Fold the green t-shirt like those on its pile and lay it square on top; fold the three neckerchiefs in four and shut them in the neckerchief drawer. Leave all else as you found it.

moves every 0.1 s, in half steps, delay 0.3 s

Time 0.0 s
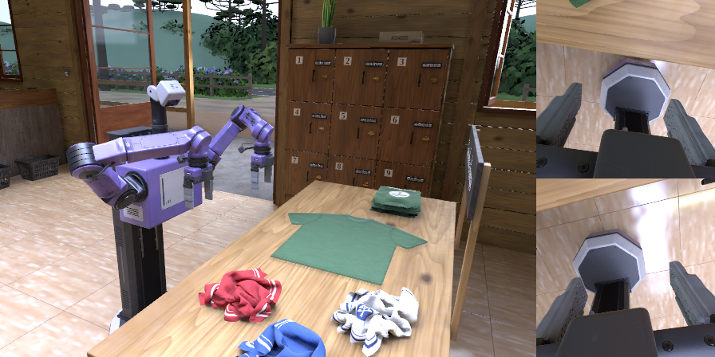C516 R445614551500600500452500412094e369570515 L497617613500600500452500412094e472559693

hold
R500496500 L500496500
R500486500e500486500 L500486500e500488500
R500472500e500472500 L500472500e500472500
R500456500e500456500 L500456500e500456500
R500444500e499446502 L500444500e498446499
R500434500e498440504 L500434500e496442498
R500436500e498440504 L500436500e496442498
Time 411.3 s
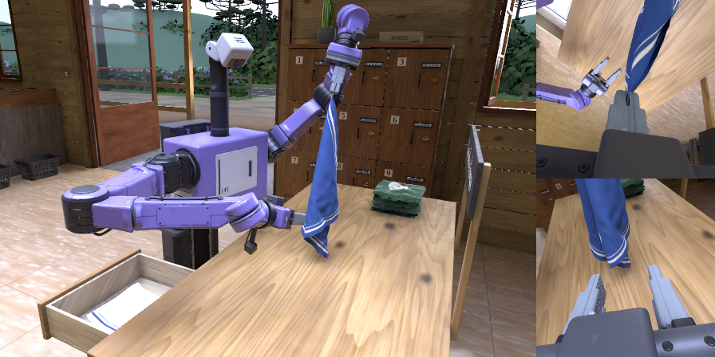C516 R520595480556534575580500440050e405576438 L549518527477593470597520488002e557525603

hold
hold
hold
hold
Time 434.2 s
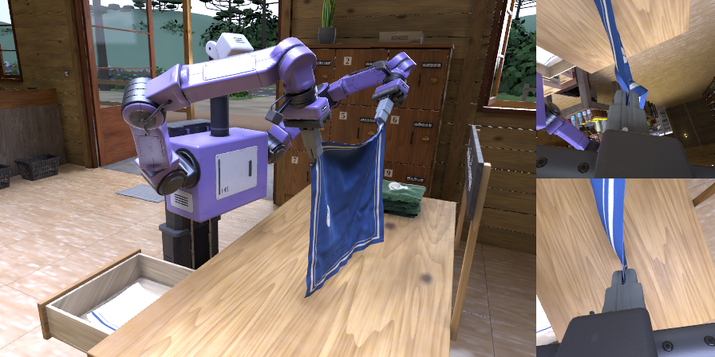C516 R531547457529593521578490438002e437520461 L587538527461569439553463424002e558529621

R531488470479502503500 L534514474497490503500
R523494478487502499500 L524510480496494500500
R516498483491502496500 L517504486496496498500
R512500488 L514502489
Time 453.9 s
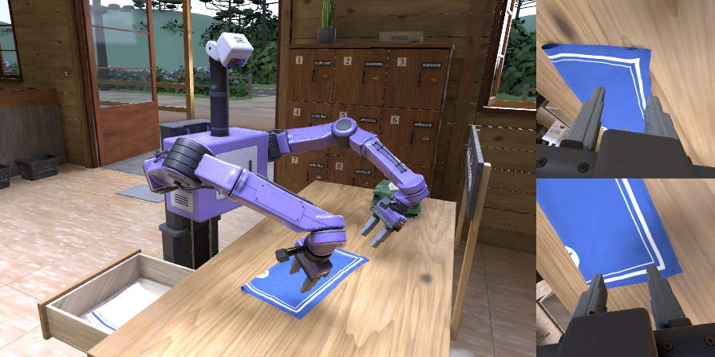C516 R524633464481587545546549426050e459551446 L584633525448585506539530413050e573557590

R497502558483536503503 L473502468493538486503
R493510567483540503500 L463510461491538491500
R492514571483542503504 L457514458489538495505
R492516571481542502500e505456533 L456514458488538497500
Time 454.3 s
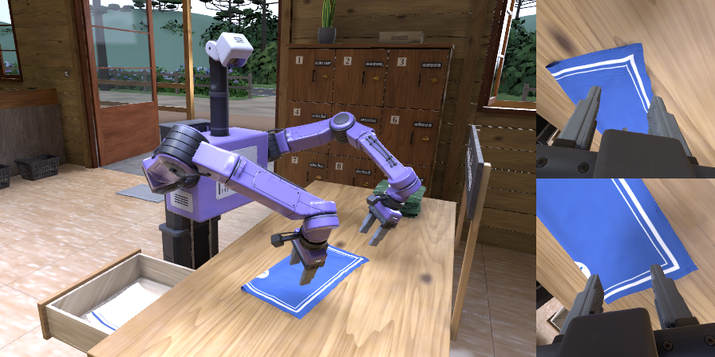C516 R524631471488591540532541415057e456542449 L582631522464592515522524405057e571552587

R492516571481542502504e511454543 L456514458488538497503
R492516571481542502500 L456516456488538497500
R490516570483544503504 L456516456488540497504
R490514570483544503500 L456516456488538497500e494512471
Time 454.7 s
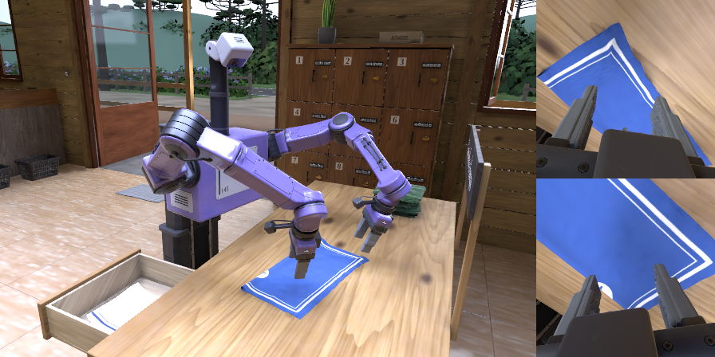C516 R523633483495595532510532406065e457535454 L575633515470594516502517402065e570552582

R490514570483544503503 L456514456487538494504e494512471
R490514570481542502500 L456514456487538494500e494514471
R490516570481542502504 L456516456486538496504
R490516570481542502500 L456516456488538497500
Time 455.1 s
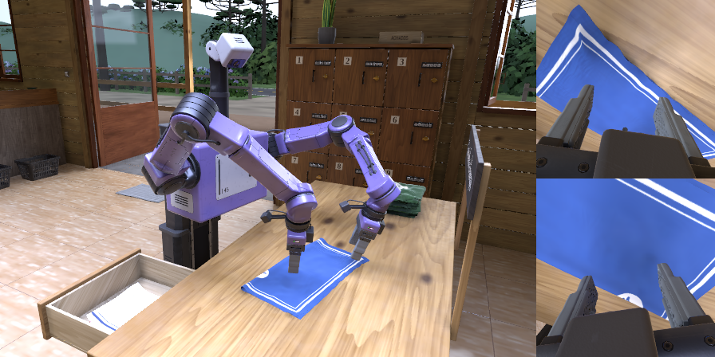C516 R522636494500597523486523404072e462527465 L568636508476596516480511403073e568554577

R488516569483544503504 L456516456488538497503
R488516569483544503500 L457514454488538497500
R488514565483542503500e522484611 L458512457488536497500
R492510547488530503500e516496560 L469510468491526496500
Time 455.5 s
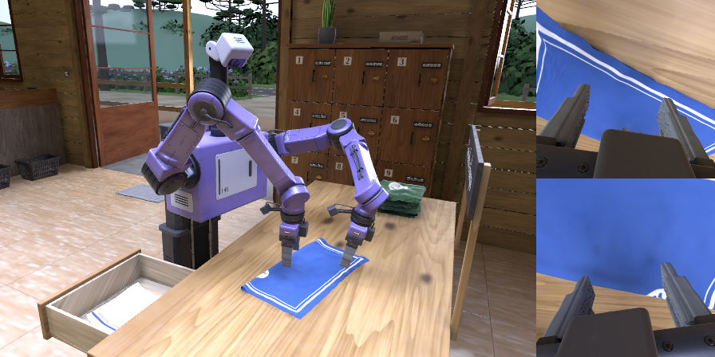C516 R521638504502599513466513407080e466521478 L562638502480597515463506408080e567556573

R495506526e509508500 L483506484495516497500
Re506516450 L494502493498506499500
Re505524427
R500500500e503530418
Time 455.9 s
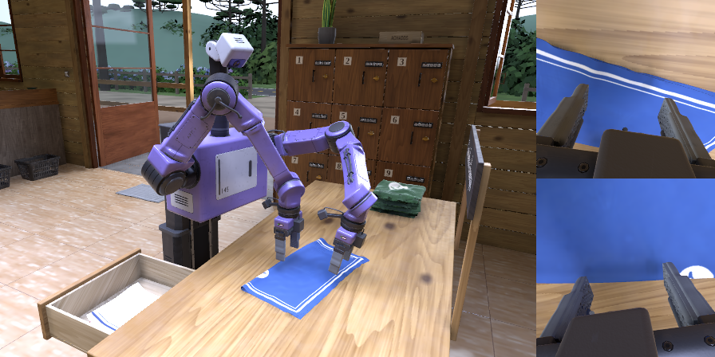C516 R519640514502600504446504416080e471518495 L556640496485598512445502416080e565557568

R498502508498504499504e505528441 L494502495498504499504
R496506529491518500500e515514496 L482506483495516497500
R494508541488526501500e521504536 L474508475493522497500
R494506537 L479506479495518497500
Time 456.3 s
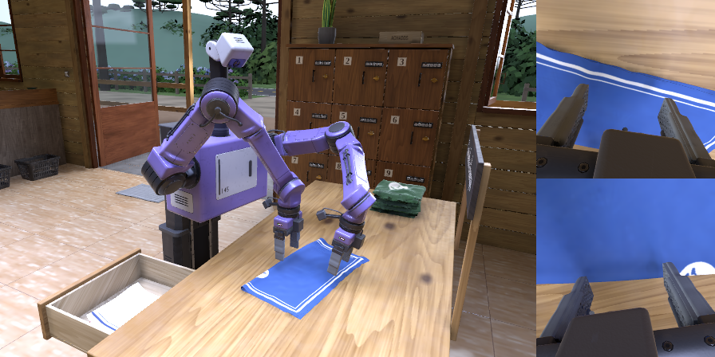C516 R519640514502600504445504416080e471521486 L556640495485598512445502417081e565557567

hold
hold
L499502497500502500500
L499500497
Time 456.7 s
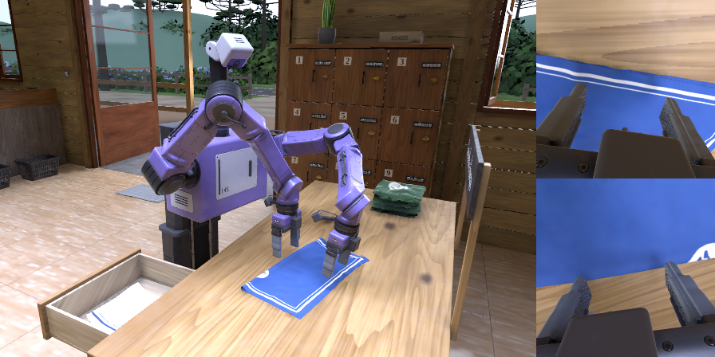C516 R519641520501600499436500423084e474523487 L552641492487599511437500422084e563558565

hold
hold
hold
R503518499 L500518500
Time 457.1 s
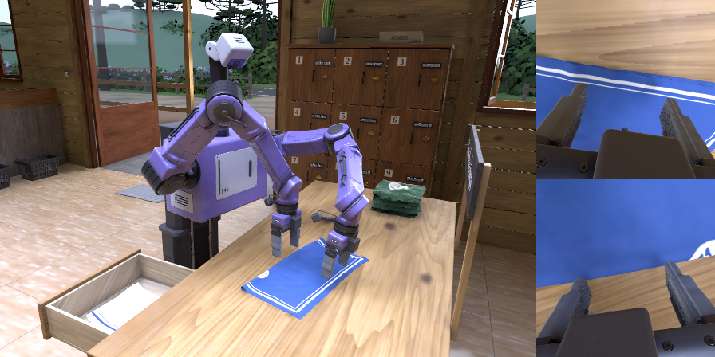C516 R518641520501600499436500423084e474523488 L552641492487599511436500423084e563559565

R503534497 L502534501e504522500
R505548498 L503548503
R505550498 L504550502
R504542500 L502542501
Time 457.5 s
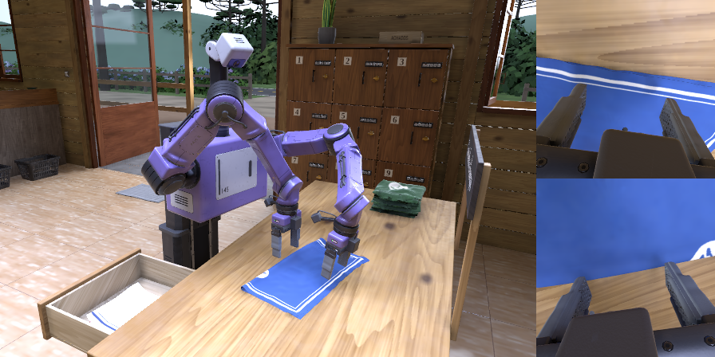C516 R519642520501600499436500423084e474523488 L552642492487599511436500423084e563559565

R503528499 L500528500
R500518500 L500518500
R500514500 L499512502
R500514500 L499510502
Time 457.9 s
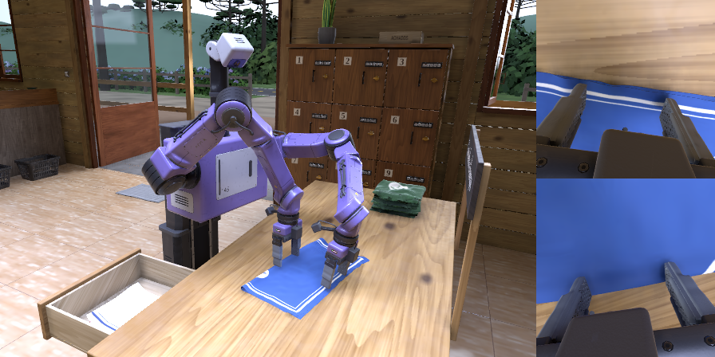C516 R520650520501600499436500423084e480527491 L552650492487599511436500423084e564564563

R500514500 L500510500
L500508500
hold
hold
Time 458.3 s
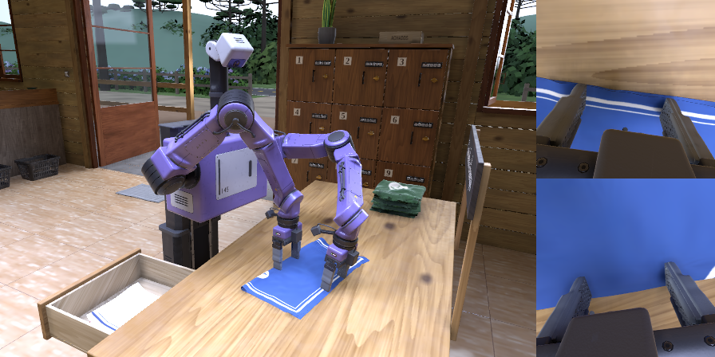C516 R520652520501600499436500423084e481528492 L552652492488599510436500423084e564564563

R498508499499500502490 L500508500502500501490
hold
R498508499500500500497
hold
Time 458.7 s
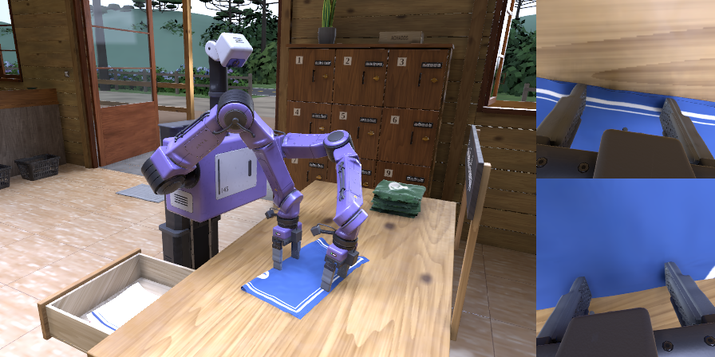C516 R520652520502600499436500423082e481528492 L552652492488599510436500423084e564564563

hold
L500508500500500500497
hold
hold
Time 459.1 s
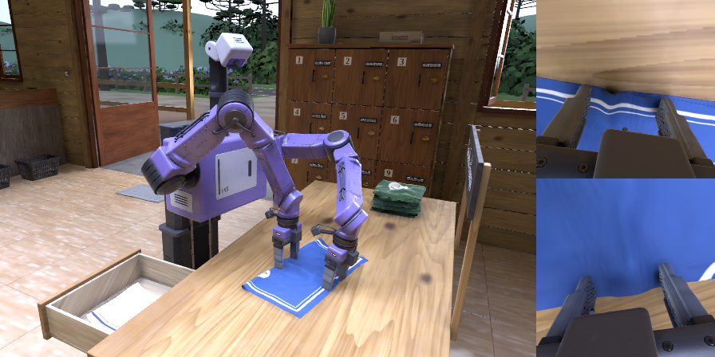C516 R520652520502600499436500423072e481528492 L552652492488599510436500423074e563565563

R498508499499500502490 L501508503502500501490
hold
R500508500499500502495
hold
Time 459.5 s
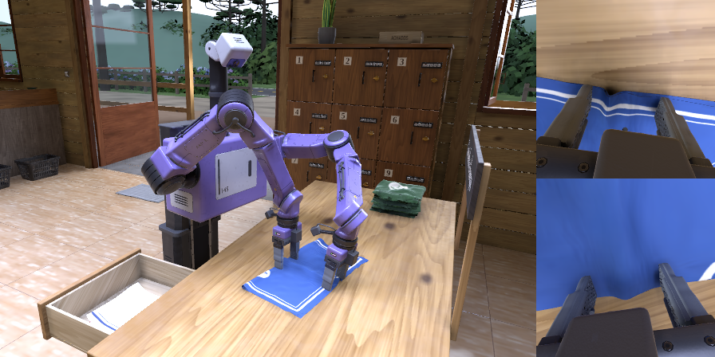C516 R520652520502600499436500423065e481528492 L552652492488599510436500423062e564564563

R498508499500500500490 L500508500502500501490
L500508500502500501490
R499508497500500500497 L500508500502500501496
hold
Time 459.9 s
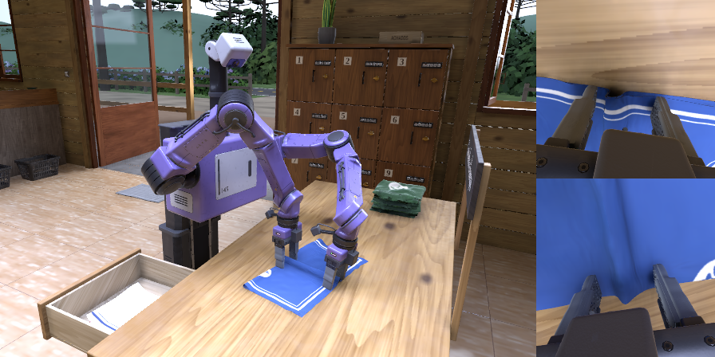C516 R520652520501600499436500423051e481528492 L552652492488599510436500423053e564564563

hold
hold
R500508500499500502490 L502508501502500501490
L501508503502500501490
R500508500500500500497 L501508503500500500496
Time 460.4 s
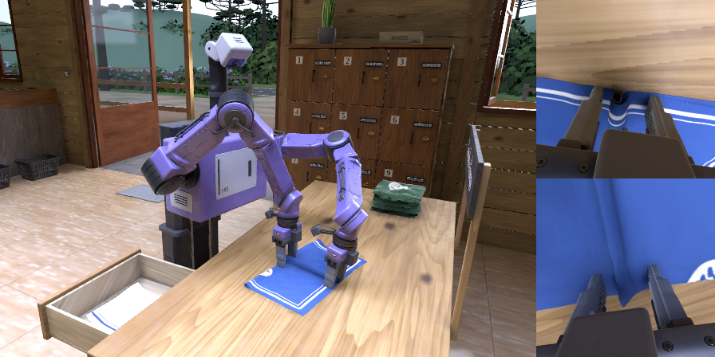C516 R519652520502600499436500423048e481528492 L552652492488599510436500423049e563565563

hold
hold
L500508500
R499508497499500502490 L500508500502500501490
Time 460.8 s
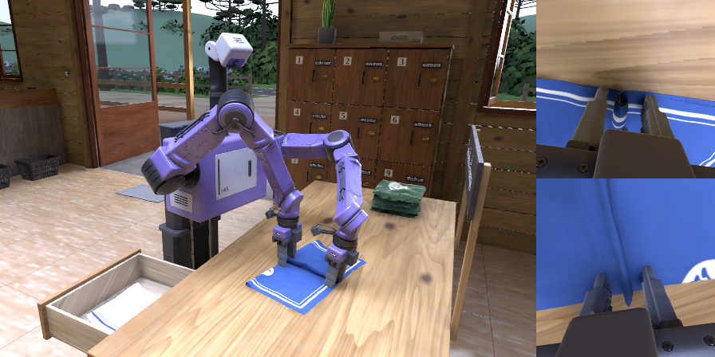C516 R520652520501600499436500424036e481528492 L552652492488599510436500423036e563564563

hold
R498508499499500502497 L502508501502500501497
hold
hold
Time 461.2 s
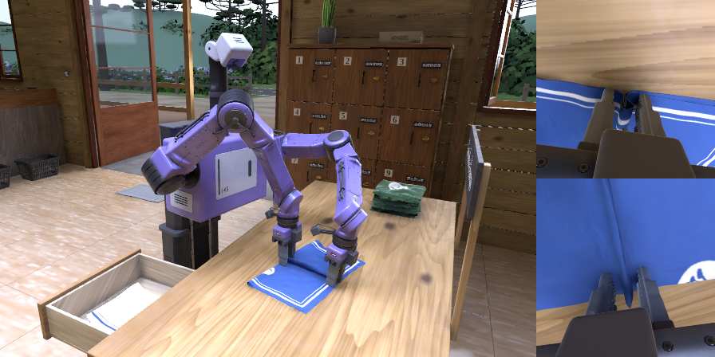C516 R520652520502600499436500424027e481528492 L552652492488599510436500423026e564564563

hold
R499508497500500500490 L502508501502498501490
hold
R499508497500500500497
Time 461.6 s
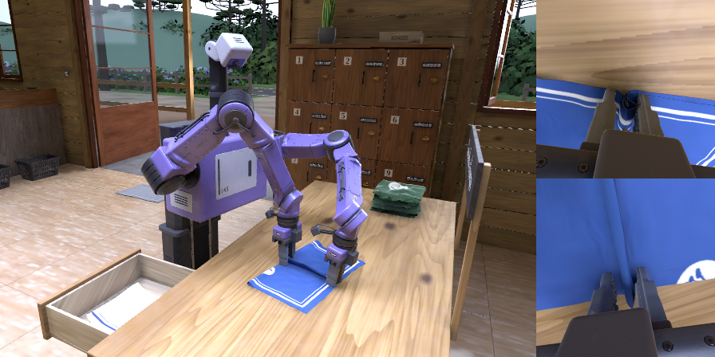C516 R520652520501600499435500424024e481528492 L552652492488599510436500423023e563564563

hold
R500508500499500502493 L502508501502500501493
R500508500499498502493 L502508501502500501493
R500510500
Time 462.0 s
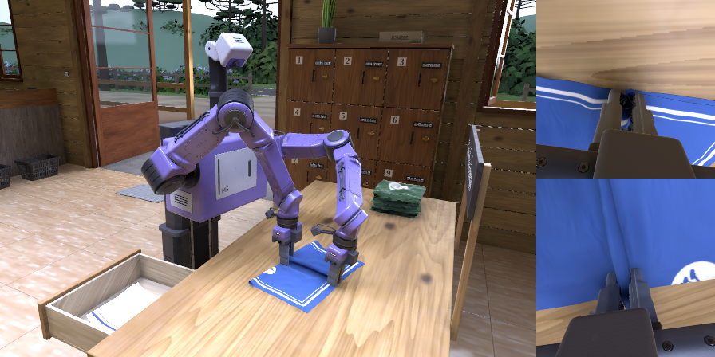C516 R519652520502600499435500424013e481528492 L552652492487599510436500423014e563564563

hold
L501508503500500500500
hold
hold
hold
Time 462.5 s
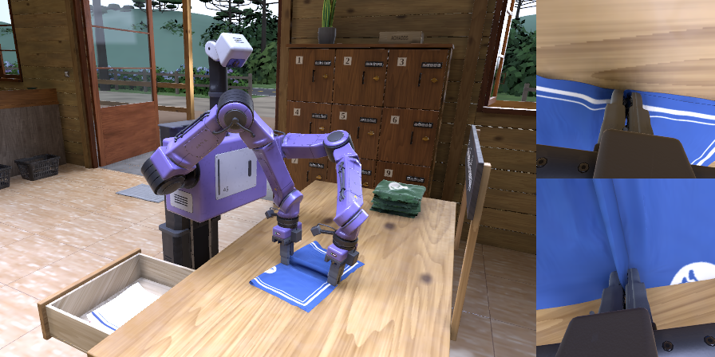C516 R519652520501600499436500423007e481528492 L552652492487599510436500423008e563565563

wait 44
R500504500 L502502501
R500498500 L502498501
R500492500e494496493 L500492500
R500482500e490490489 L500484500
R500462500e479482484 L500464500e503486508
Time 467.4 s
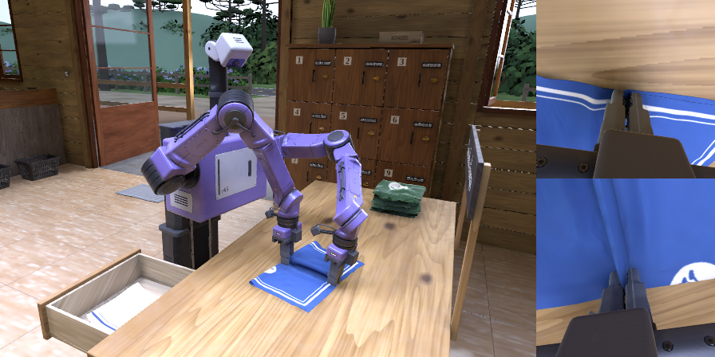C516 R519652520501600499436500423007e481528492 L552652492488599510436500423008e564564563

R498444499e467472481 L500444500e503476512
R500430500e460468477 L500430500e500468513
R500424500e456468475 L499424502e499462513
R500424500e455468477 L500424500e497462512
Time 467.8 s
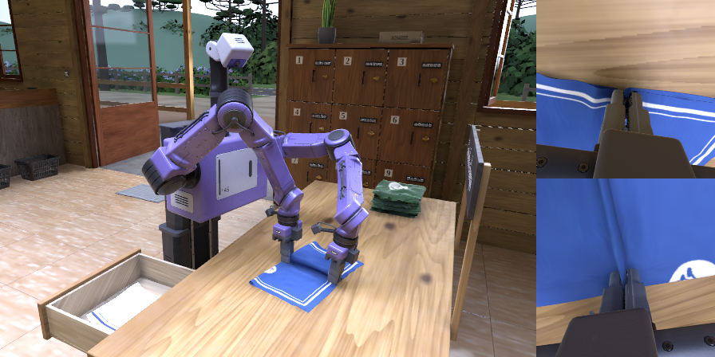C516 R520650520501600499436500423006e480527491 L553650492487599510436500423007e564563564

R500424500e455472479 L500424500e495462511
R499424502e456474482 L500424500e493462510
R500424500e457476483 L498424499e493464510
R500434500e463480485 L497432501
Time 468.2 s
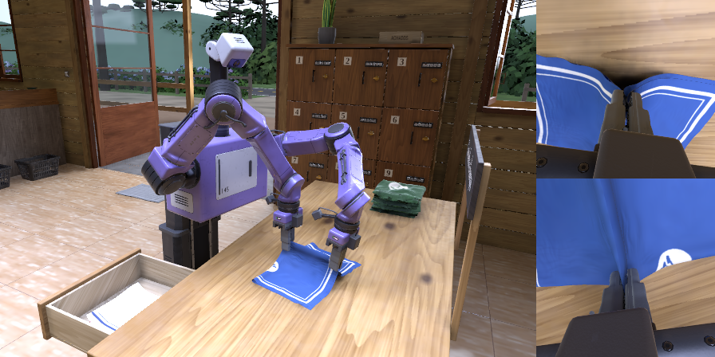C516 R520636520501600499436500423006e471520486 L553637492487599510436500423007e564556567

R500444500e470484488 L499444502
R500454500e475488493 L500454500
R500458500e477488494 L500458500
R500458500e478490494 L500458500
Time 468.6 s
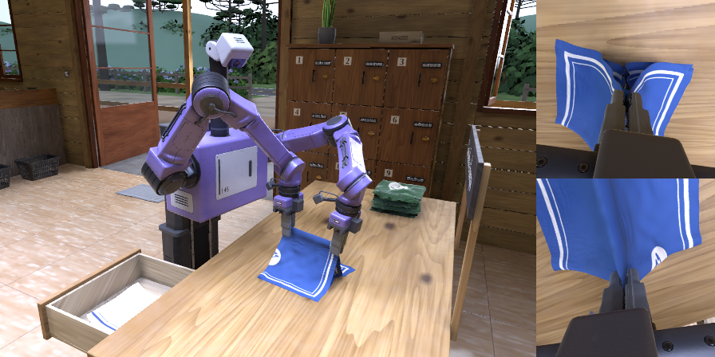C516 R520626520501600499436500423006e465517484 L552626492487599510436500423007e563551568

R500458500e478490494 L500458500
R500458500e478490494 L500458500
R499458502e480492495 L500458500
R499460502 L500460500
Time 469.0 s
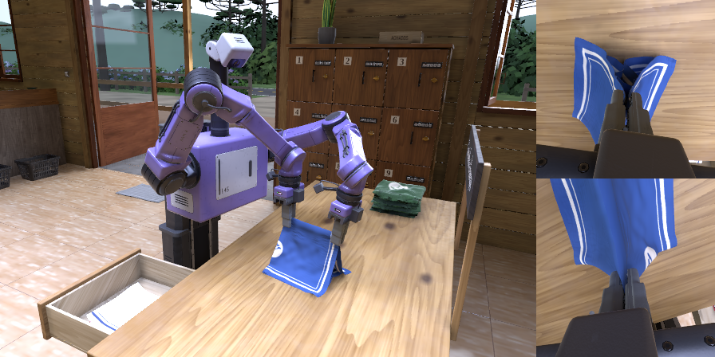C516 R520618520501600499436500423006e460515483 L552618492487599510436500423007e562547569

R500462500 L500462500
R500464500 L500464500
R500464500 L500464500
R500464500 L500464500
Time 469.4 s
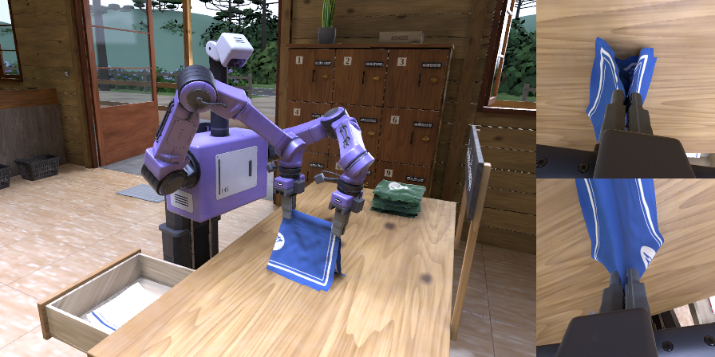C516 R519611520501600499436500423006e457514482 L553611492487599510436500423007e560544570

R500466500 L499466502
R500476500 L499476502
R500486500 L500486500
hold
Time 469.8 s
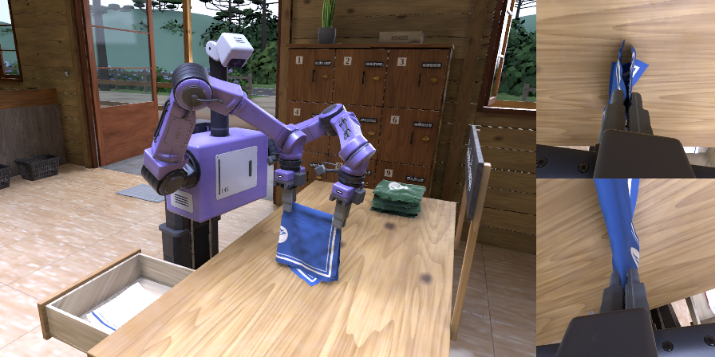C516 R519606520501600499436500423006e455513482 L553606492487599510436500423007e559542570

hold
R500500500
hold
hold
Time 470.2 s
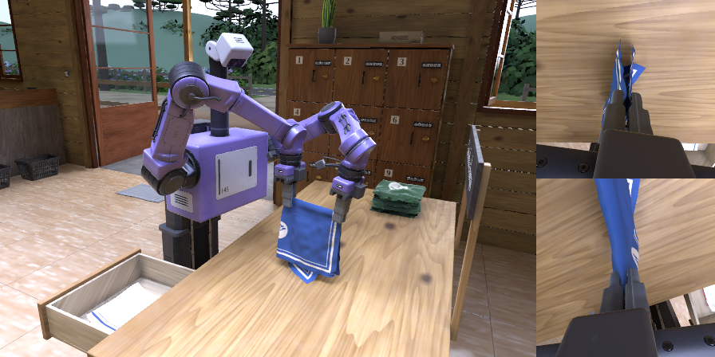C516 R519603520501600499436500423006e453512482 L553603492487599510436500423007e559541570

hold
hold
hold
hold
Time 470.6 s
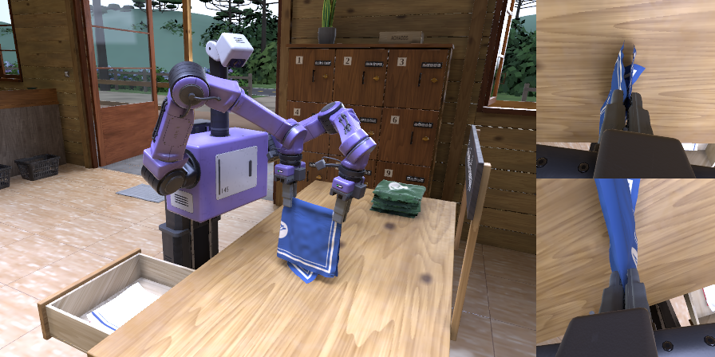C516 R520603520501600499436500423006e453512482 L553603492487599510436500423007e559541570

hold
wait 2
R500490496503500503500 L501500498506498507500
R500478491506496507500 L502502496509496513500
R500470487508494510500 L502502496514494517500
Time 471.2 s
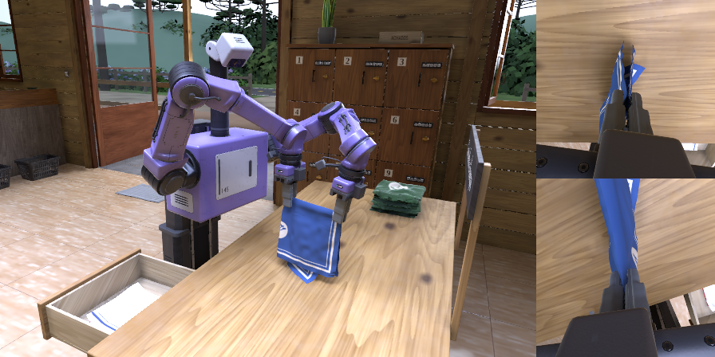C516 R520603520501600499436500423006e453512482 L553603492487599510436500423007e559541570

R498468486510492511500 L503502497514492517500
R498468486510490511500 L504502500513490519500
R498466486508488512500e502514472 L505502504513488519500
R499468488508486512500 L506502507513486519500
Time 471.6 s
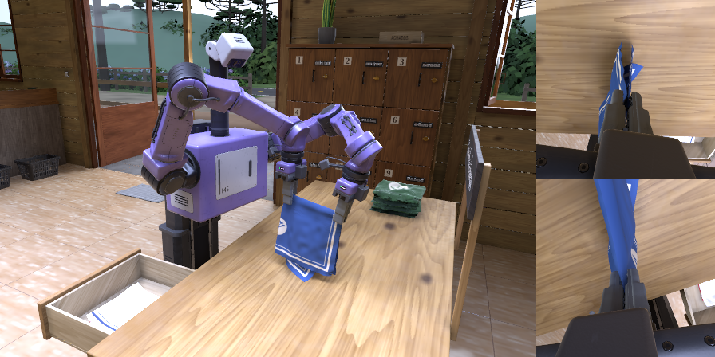C516 R519599518496600502438500422006e453513479 L553603491479597516438500421007e557543566

R500468487508484512500 L505504509515486520500
R500468487508484512500 L504504511512484521500
R498468486508482512500 L501504512512484521500
R497470488507482514500 L500504513512482521500
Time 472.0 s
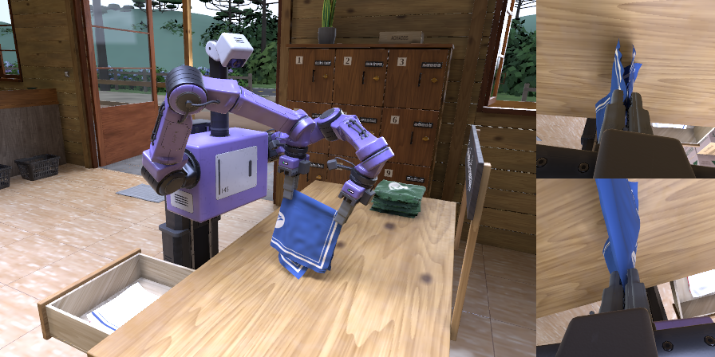C516 R519593516490599507444500417006e453515475 L554603492468592521444500417007e557547563

R497470488507480514500 L500504515512482521500e513526501
R500472487507480514500 L499504517512480521500
R500472487507480514500 L498506519510478522500
R500472487507478514500 L498504519510478522500
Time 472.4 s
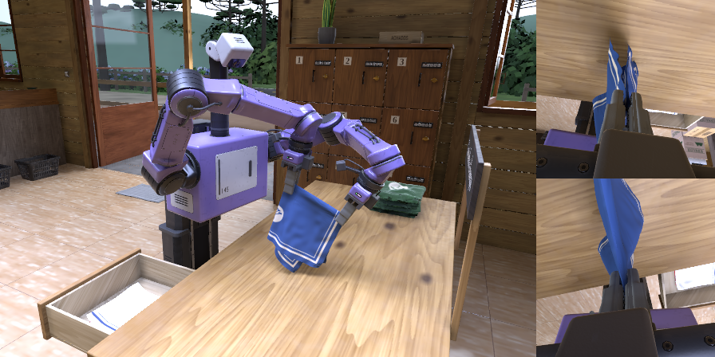C516 R519589514483598509451500413006e454516474 L554604494457587524451500413007e558549562

R497472488505478513500 L494504522509478524500
R498474486504476515500 L493504521509476524500
R498474486504476515500 L490506522507476523500
R498476486504476515500 L488506521507474523500
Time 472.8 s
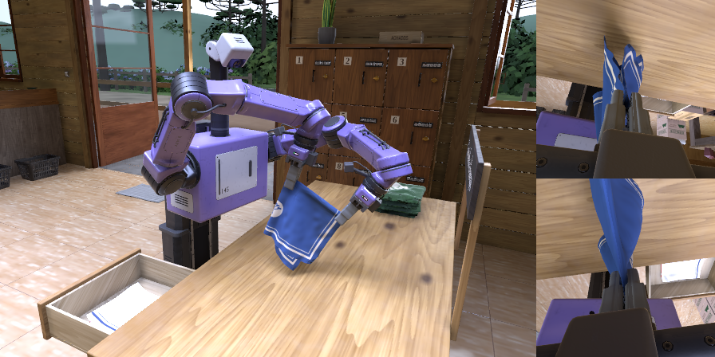C516 R519585512474596511462500408006e457518473 L554605497444579523462500407008e561552564

R500478487502474514500 L486508522505474522500
R498478486502474514500 L484508521504474524500
R498478486502472514500 L482508520504474524500
R497480488502472514500e523508513 L478508519502472525500
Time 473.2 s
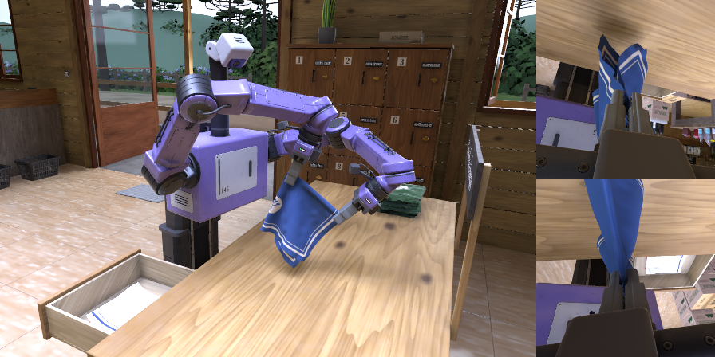C516 R518581510465593509474500403006e459519474 L552605500431570518475500403008e564554569

R498482486501472516500e523508513 L476508518502472525500
R498484486500472515500 L475508517500470524500
R498484486500470515500 L473510516500470524500
R498484486500470515500 L471510515500470524500e522520567
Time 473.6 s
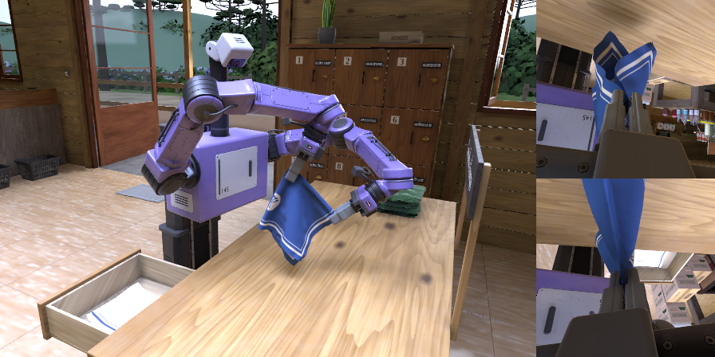C516 R518577507457590504490500401006e463520476 L549607503420560508490500401008e569555576

R497486488500468515500 L470510513498470523500
R498488486498468514500 L468512512497468525500
R500490487496468514500 L465512508495468524495
R500492487496468514500e509488548 L463512505494468523500
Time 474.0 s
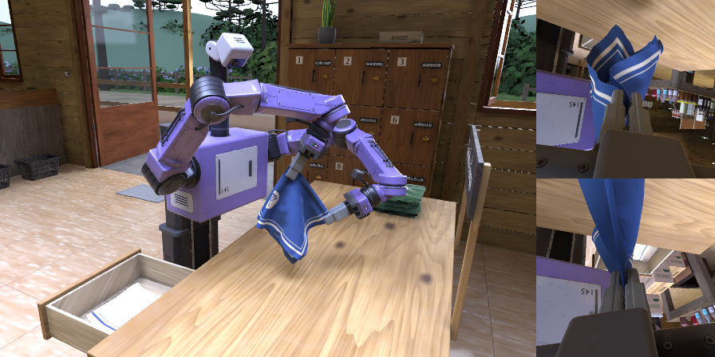C516 R518575505448585496508500400006e467520480 L544608506412547492509500400004e573558589

R498492486495468515500e507486556 L462510502494466523500
R498494486495466515500e505484557 L461512500492466523500
R498496486493466515500e504488553 L461512498492466523500
R498498486493464515500e502490547 L461512493490466522500
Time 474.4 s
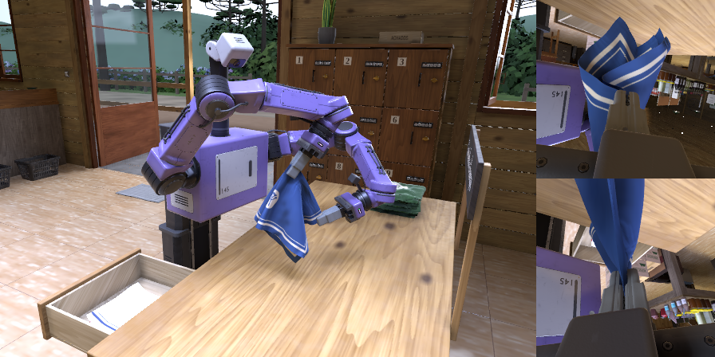C516 R518573503443581485526500403006e469519487 L538610507410535475526500404002e576562599

R498498486494464513500e503494537 L460512491490464522500
R498498486494464513500e502494529 L460512486488464521500
R498498486492464512500e499494526 L459512483488464521500
R498498486490464513500e498494523 L461510480486462520500
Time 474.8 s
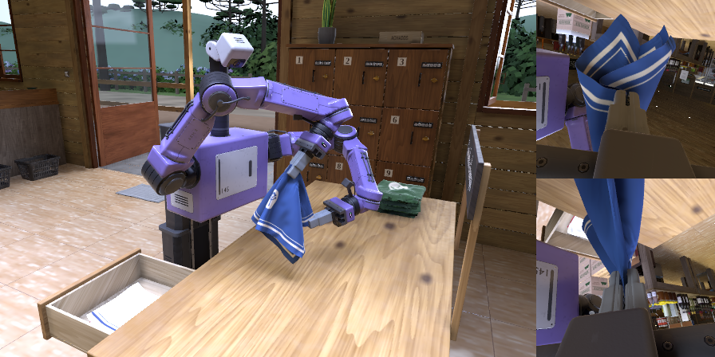C516 R517573501441576472542500409006e470517493 L532612507412523459542500409002e576566606

R498500486491466511500e497496521 L465510480487464518500
R500498491494474508500 L476508485490474513500
R500498496
hold
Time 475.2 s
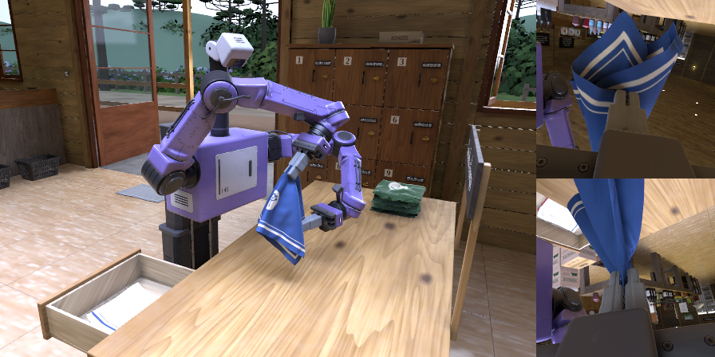C516 R517573498443570456561500421006e470516498 L525614504422508439562500421002e576575614

hold
hold
hold
hold
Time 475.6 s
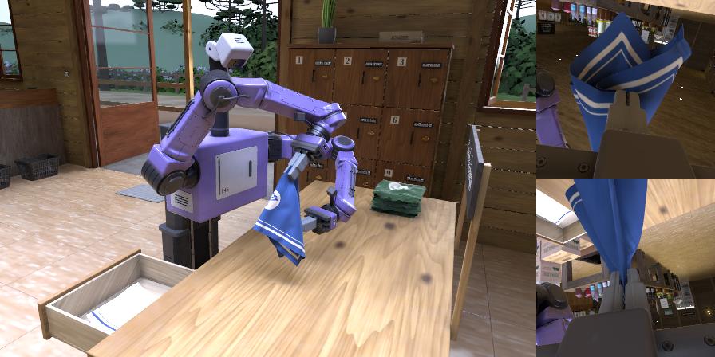C516 R517573497445568451566500425006e469516499 L524614503425504434566500425002e576578615

hold
hold
hold
hold
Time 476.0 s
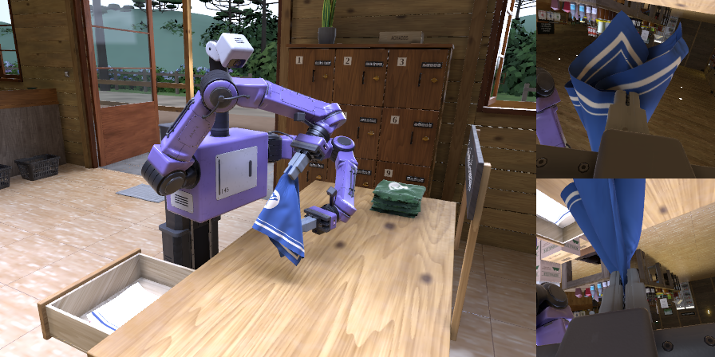C516 R517573497445568451566500425006e469516499 L524614503425504434566500425002e576579615

hold
hold
hold
hold
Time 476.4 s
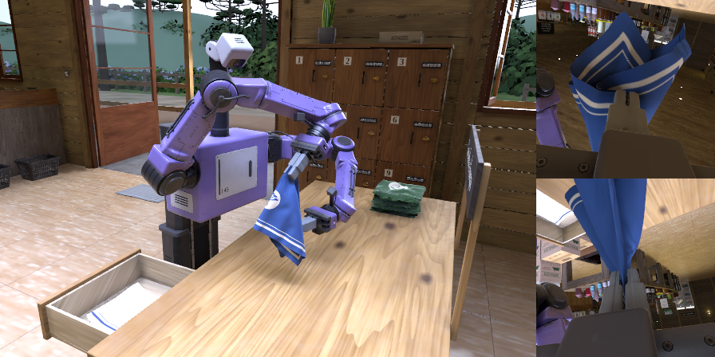C516 R517573497445568452566500425006e469516499 L524614503425504434566500425002e576579615

hold
hold
hold
hold
